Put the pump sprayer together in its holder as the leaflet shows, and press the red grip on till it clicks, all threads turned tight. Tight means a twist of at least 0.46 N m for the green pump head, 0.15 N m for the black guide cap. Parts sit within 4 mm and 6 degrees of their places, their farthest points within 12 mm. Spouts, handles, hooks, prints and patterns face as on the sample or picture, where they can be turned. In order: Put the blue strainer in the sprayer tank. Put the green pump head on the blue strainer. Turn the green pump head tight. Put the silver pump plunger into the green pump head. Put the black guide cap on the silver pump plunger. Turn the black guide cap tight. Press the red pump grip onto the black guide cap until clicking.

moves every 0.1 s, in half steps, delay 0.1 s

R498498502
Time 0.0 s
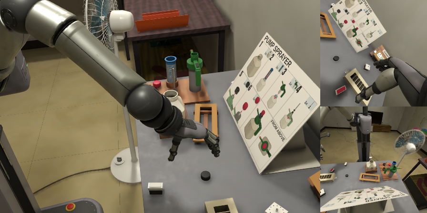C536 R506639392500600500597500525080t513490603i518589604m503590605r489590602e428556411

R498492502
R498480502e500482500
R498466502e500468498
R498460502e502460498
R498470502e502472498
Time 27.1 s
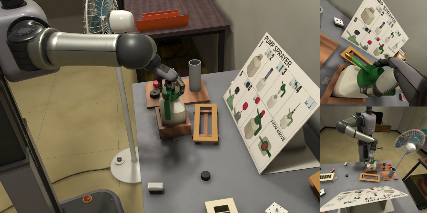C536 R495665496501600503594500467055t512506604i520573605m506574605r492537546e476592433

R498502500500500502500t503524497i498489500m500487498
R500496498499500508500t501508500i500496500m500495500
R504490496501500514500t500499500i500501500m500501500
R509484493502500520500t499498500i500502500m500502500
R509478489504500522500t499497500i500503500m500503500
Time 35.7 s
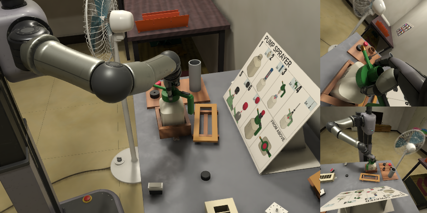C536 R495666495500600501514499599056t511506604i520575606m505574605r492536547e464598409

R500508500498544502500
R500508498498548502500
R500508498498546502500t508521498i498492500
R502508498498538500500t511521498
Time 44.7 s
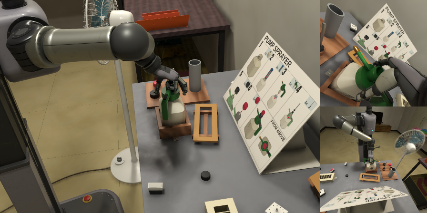C536 R495665495499600500600501493080t512492604i520587605m505588605r492534555e474585429

R500498504t500505501i500497500m500496500
R499498508t500515501i500488500m500488500
Ri500488500m500488500
Rt500511500i500489500m500488500
Rt500501500i500501500m500499500
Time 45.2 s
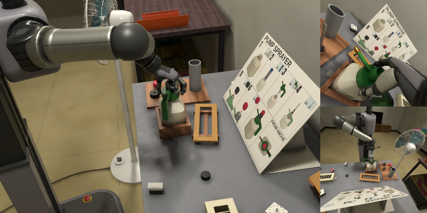C536 R495665496499600500600501493061t513503605i520577605m505578605r492534555e474585430

R500498502498498498500t501511501i499496501m500497500r500500499
R498498502498494498500t501523499i499491501m500492499r500500497
R498498502500488500500t501528497i499487500m500488499
R500498502500480500500
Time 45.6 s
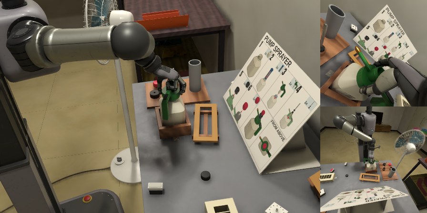C536 R495665496500600500600500494057t513506605i520575606m505576605r492534554e474585430

R500498502500470500500t501527496i499485499m500486498r500500498
R500498502500462500500t501527495i499486499r500500498
R500498502500454500500r500500498
R500498502500444500500
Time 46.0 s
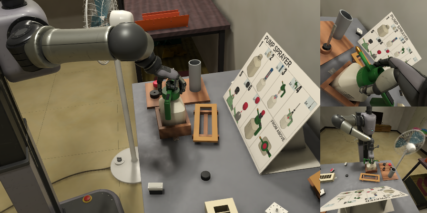C536 R495665496500600500600500510056t513506605i520574606m505574605r492534551e473584427

R498498502500438498500r500500498
R498498502500442498500
R498496504500454500500
R500490504500472500500r500501498
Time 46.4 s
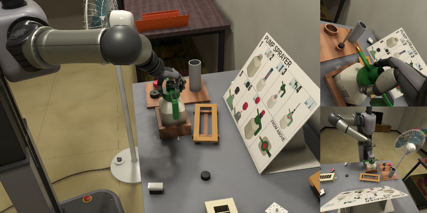C536 R495665496500600500591500542056t513506605i520574606m505574605r492534550e470583420

R500486504500488500500
R498488502500508500500
R498492500500526500500
R498494500500546500500r499501499
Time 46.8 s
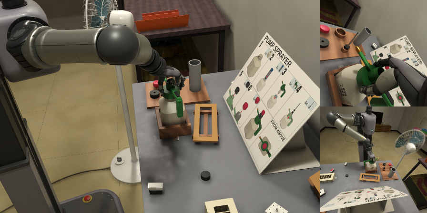C536 R495663496500600500586500552056t513506605i520574606m505574605r492535548e469581419

R498496502500562500500
R498498502500576500500e523514552
R498498502498586500500
R498500500498586500500
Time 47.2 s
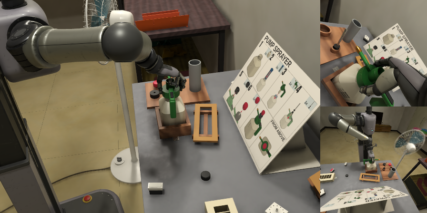C536 R495663496500600501598500522056t513506605i520574606m505574605r491536547e472582424

R498498502498580498500
R498498502500564498500
R498498502500550498500
R498498500500530500500
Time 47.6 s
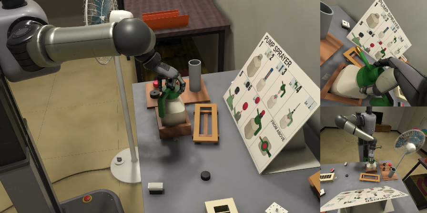C536 R495663496500600500597500474056t513506605i520574606m505574605r491536547e475584435

Re503508506
hold
hold
Rt500528496
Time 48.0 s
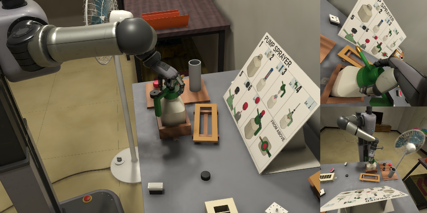C536 R495663496500600500592500462056t513506605i520574606m505574605r491536547e476585437

hold
R498498502498496500500
R498500502498494500500
R498502502498492500500
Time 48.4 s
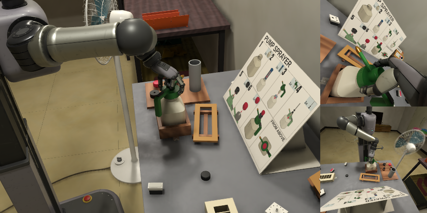C536 R495663496500600500593500462056t512506605i520574606m505574605r491536547e476585437

R498502502498492502500
R498504502498492502500
R498506502
R498510502
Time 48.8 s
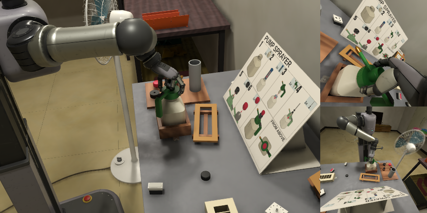C536 R495664496499600499594500467056t512506605i520574606m505574605r491536547e476585437

R498514502
hold
hold
R498508502500504500500
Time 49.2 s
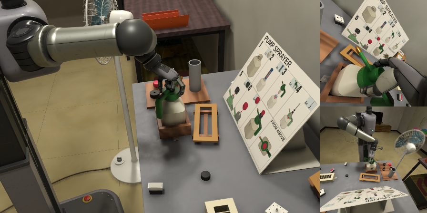C536 R495665496500600499595500468056t512506605i520574606m505574605r491536547e476586437

R498508502500508500500
R498508502500512502500
R498508500498516502500
R498508500498522502500
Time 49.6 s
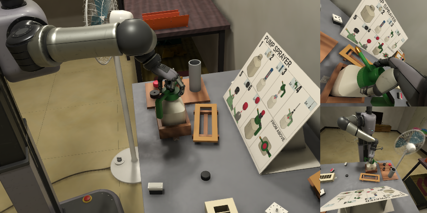C536 R495665496500600499593500464056t511506605i520574606m505575605r491536547e476586438

R498508500498530502500t504528496
R498508502500538502500
R498508502500542502500e504518522
R498508502500532500500e504518518
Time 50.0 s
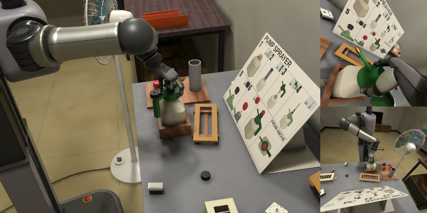C536 R495665496500600499587500450056t511506605i520574606m505575605r491536547e477587441

hold
hold
hold
hold
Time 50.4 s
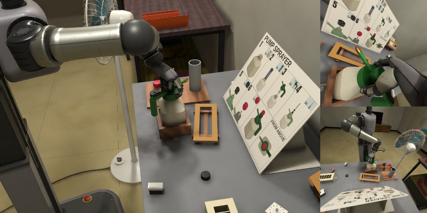C536 R495665496500600499579500439056t512506605i520574606m505575605r491536547e477589443

R500502498503500506500t503521498i499490500m500490499
R503496494509500511500t501507500i500497500m500497500
R503490490513500515500t500499500i500501500m500501500
R499484486514500517500t499498500i500502500m500502500
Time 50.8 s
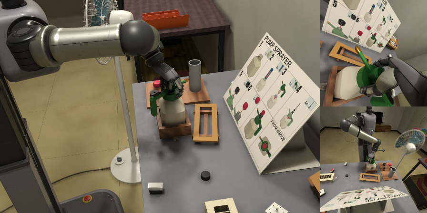C536 R495665495496600502579504439057t512505605i521575605m505575605r491536547e477588442

R492474477520500524500t499497500i500503500m500503500
R483466468525502532500t499496500i500504500m500504500
R464462459532502541500t500488499i499508500m500511500r500499504
R440464458534500543500r501498505
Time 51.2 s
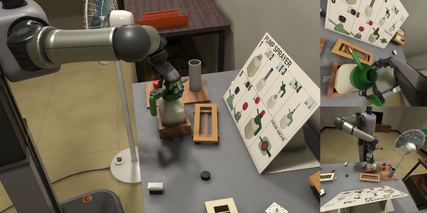C536 R494661492482597514577523440066t511500605i521579605m505579605r491536547e475587431

R411472484527492535500t501493499i499505500m500506500r501498506e467508423
R392484518516484524500i500504500r500499504
R400494565507474513500t501500500r500500503
R427498600501470506500r500500502
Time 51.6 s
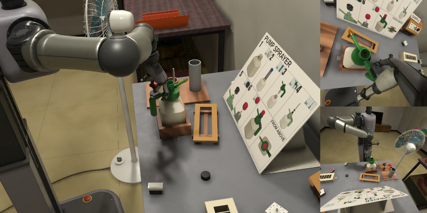C536 R478656490463589526573546449080t512491604i520587605m505587605r491534554e469587418

R475500620500466502500e542498610
R523502623500466500500e534504614
R571502599502466500500e520508584
R603500562502466500500e511508555
